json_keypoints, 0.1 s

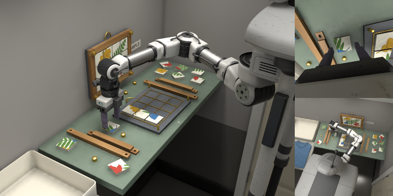R 696 227 43, 0 1 -100, 9 -100 -1, 66. Base. Camera -57 1033 827, 50 -69 -53, -81 -59 2
{"arm": {"points": [695.8, 225.9, 162.9, 692.3, 269.6, 43.3, 699.7, 184.0, 42.6]}, "base": [0.0, 0.0, 0.000]}

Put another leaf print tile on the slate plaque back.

{"arm": {"points": [695.7, 225.6, 160.6, 692.4, 269.5, 41.0, 699.7, 184.0, 40.3]}, "base": [-0.1, 0.1, 0.000]}
